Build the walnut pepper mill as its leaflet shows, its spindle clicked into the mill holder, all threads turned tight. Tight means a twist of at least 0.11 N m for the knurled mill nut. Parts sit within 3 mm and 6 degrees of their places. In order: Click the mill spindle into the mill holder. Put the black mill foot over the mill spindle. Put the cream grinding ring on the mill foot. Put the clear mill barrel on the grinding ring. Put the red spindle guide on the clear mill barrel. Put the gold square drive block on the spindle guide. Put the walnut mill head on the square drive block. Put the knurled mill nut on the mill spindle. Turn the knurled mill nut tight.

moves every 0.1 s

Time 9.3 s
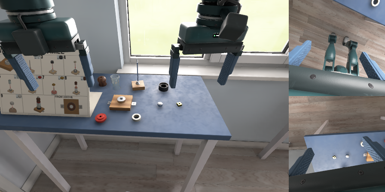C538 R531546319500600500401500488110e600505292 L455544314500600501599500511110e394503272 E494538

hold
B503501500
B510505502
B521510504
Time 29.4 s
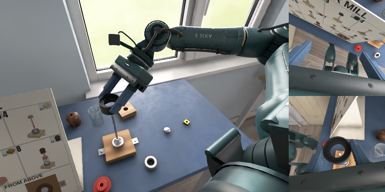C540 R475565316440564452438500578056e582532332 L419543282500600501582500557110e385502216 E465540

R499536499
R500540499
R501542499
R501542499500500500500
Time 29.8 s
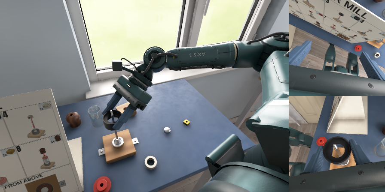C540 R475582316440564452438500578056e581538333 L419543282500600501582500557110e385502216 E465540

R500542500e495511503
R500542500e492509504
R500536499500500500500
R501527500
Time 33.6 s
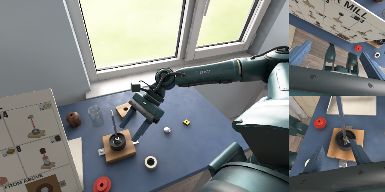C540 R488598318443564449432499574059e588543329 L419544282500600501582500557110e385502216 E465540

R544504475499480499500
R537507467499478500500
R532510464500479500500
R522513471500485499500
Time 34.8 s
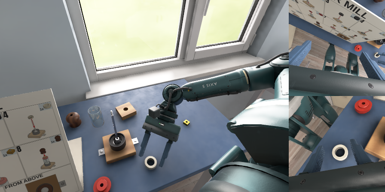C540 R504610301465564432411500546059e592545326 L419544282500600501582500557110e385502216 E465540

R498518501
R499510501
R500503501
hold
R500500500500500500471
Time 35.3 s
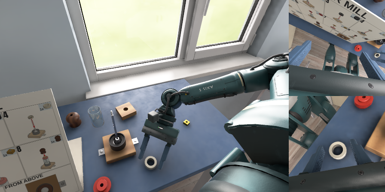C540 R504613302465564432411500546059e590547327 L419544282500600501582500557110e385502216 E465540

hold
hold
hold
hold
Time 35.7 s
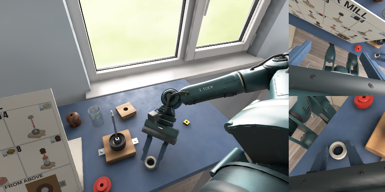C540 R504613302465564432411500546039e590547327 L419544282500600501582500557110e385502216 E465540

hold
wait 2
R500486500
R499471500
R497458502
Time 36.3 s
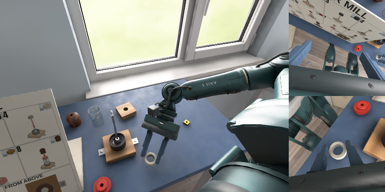C540 R503605302465564432411500546039e592546326 L419544282500600501582500557110e385502216 E465540

R495451504500501500500
R490448506500505500500
R486448508500508500500
R481449511500512501500
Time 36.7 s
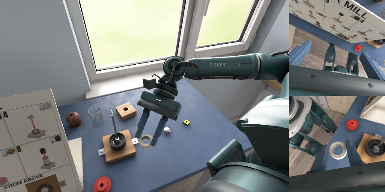C540 R499583304460565436415500553039e594542324 L419544282500600501582500557110e385502216 E465540

R477451513499515501500e498487501 Le500500499
R473454515499516501500
R468457517500516500500
R462467520500515500500
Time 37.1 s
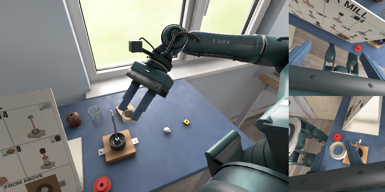C540 R487564311446565446429500571039e591536326 L419543282500600501582500557110e385502216 E465540

R460478521500513501500
R469495516500509501500
R481509509500505501500
R492511504
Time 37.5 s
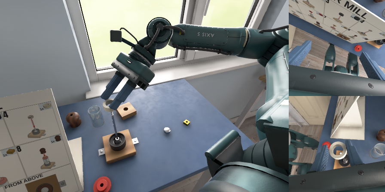C540 R475563317440564452438500578039e583533332 L419544282500600501582500557110e385502216 E465540

hold
hold
R500500500
R500502500
R500510499
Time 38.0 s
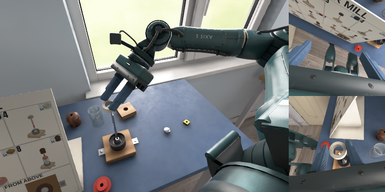C540 R475564317440564453438499578039e582534332 L419544282500600501582500557110e385502216 E465540

R500521498
R501530499
R501537499e501507500
R501540499
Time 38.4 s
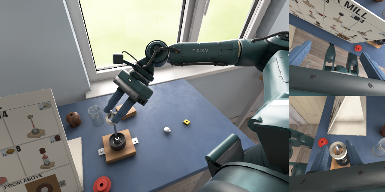C540 R475577316439564453438500579039e582536332 L419543282500600501582500557110e385501216 E465540

R500540499
R500540500
R501539500
R501533500
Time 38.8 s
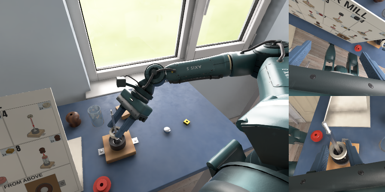C540 R475594316440564453438500579039e581541333 L419543282500600501582500557110e386501216 E465540

R500525500
R500514500
hold
hold
hold
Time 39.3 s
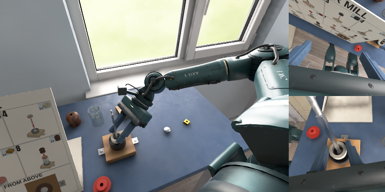C540 R475599317439564453438499579039e580544333 L419543282500600501582500557110e385501216 E465540

R500501500
R499503501
R499505501
R499505501
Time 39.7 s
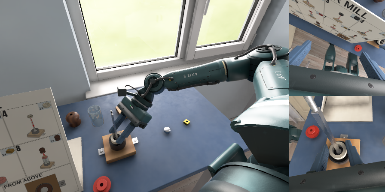C540 R475600317439564453438500579039e580544334 L419543282500600501582500557110e386501216 E465540

R500506500
R500506500
R500506500
R500505500
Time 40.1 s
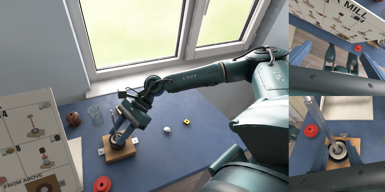C540 R475602317439564453438500579039e579545334 L419543282500600501582500557110e385501216 E465540

R500500500
hold
hold
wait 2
R500499500500500500510
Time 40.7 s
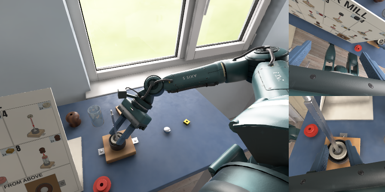C540 R475602317439564453438500579039e579545334 L419543282500600501582500557110e385501216 E465540

R500498500500500500508
hold
hold
hold
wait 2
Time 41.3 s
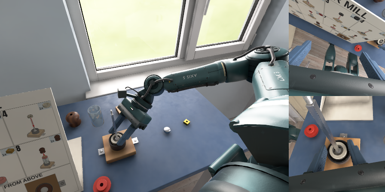C540 R475602317439564453438499579047e579545334 L419543282500600501582500557110e386501216 E465540

R501490501500500500524
R504480504
R512479516501500499500
R519484528502500497500
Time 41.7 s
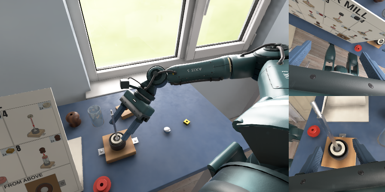C540 R479595321440565454438499579071e582543333 L419543282500600501582500557110e386501216 E465540

R512490537503500495500
R498493539505500494500
R478495535506499492500e466489517
R463494529507499491500e452486521
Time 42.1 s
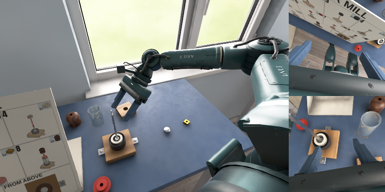C540 R475591337447574458438500578071e577540335 L419543282500600501582500557110e385502216 E465540

R455494520507500491500e445484519
R452495514507500491500e444485514
R451495509507500492500
R453496506506500493500
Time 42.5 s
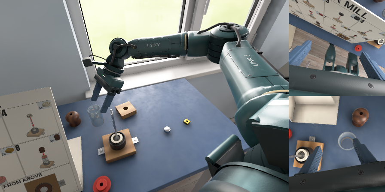C540 R455588342457584465437500578071e553534342 L419542282500600501582500557110e386501216 E465540

R460497503504501496500
R470500501502501498500
R484501501
hold
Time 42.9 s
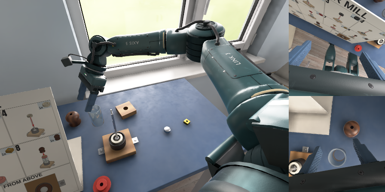C540 R444588343460586468438501578071e538532342 L419542282500600501582500557110e386501216 E465540

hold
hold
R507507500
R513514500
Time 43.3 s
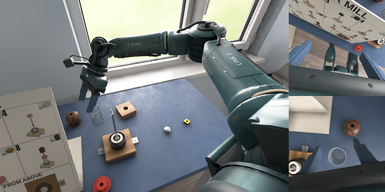C540 R446590343460586468438500578071e539533342 L419542282500600501582500557110e386501216 E465540

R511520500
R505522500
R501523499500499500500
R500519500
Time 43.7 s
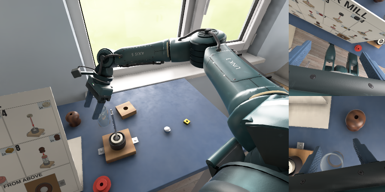C540 R448599343460586468437500578071e541537342 L419542282500600501582500557110e386501216 E465540

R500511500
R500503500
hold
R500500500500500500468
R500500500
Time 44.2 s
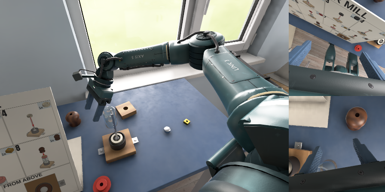C540 R448601343460586468437500578069e541538342 L419542282500600501582500557110e386501216 E465540

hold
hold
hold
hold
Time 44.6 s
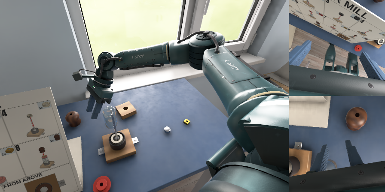C540 R448601343460586468437500578039e541539342 L419542282500600501582500557110e386501216 E465540

hold
hold
R500489500
R500479500500500500532
R503474499
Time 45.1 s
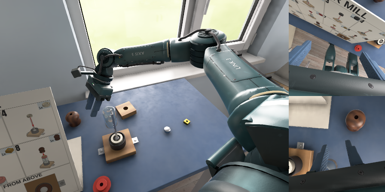C540 R448596343460586468437500578040e541537342 L419542282500600501582500557110e386501216 E465540

R508476497e510484499
R520482495
R529489494
R530494496
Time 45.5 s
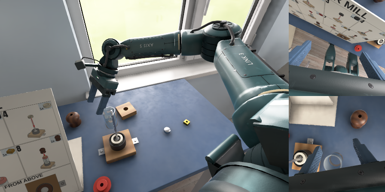C540 R456589341460586468438500578071e550532342 L419543282500600501582500557110e385502216 E465540

R524496499500500500500
R513498500
hold
R500500500
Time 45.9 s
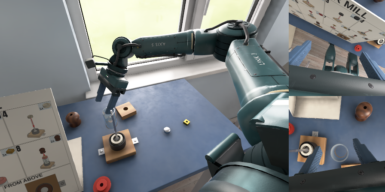C540 R462588341460586468438500578071e556532341 L419543282500600501582500557110e385502216 E465540

hold
R500502500
R501514500
R501526500
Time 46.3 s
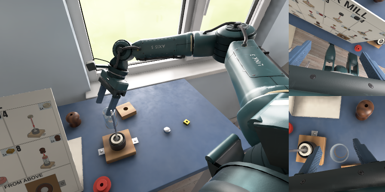C540 R462592341460586468437500578071e556533341 L419543282500600501582500557110e385502216 E465540

R501531500
R501528500
R500516500
R500505500
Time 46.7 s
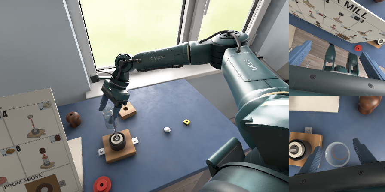C540 R462601341460586468438500578071e555538341 L419543282500600501582500557110e385502216 E465540

hold
R500500500500500500468
hold
hold
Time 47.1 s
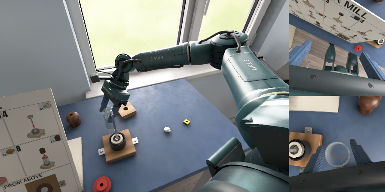C540 R462601341460586468438500578054e555538341 L419543282500600501582500557110e385502216 E465540

hold
hold
hold
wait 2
R500486500
